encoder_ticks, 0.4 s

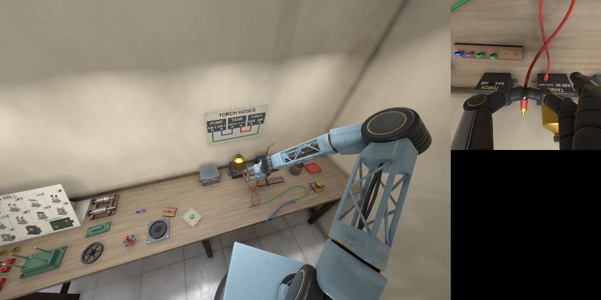R joints 24 58 46 121 -119 32 -3, 691 170 954, 41 15 -90, -43 90 -5, 0, tips 0 -13 159, 30 94 176, 0 8 161, -30 94 177. Torso joints 674. Base. Head 15 45. Camera 19 223 1828, 68 19 -71, 27 -96 0
2323,2705,2574,3429,692,2414,2011,0,0,-13,159,30,94,176,0,8,161,-30,94,177,674,0,0,2048,2223,2560

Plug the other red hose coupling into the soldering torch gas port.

2319,2705,2530,3334,1033,2341,1673,0,0,-8,156,30,107,170,0,1,157,-30,107,170,674,0,0,2048,2224,2560
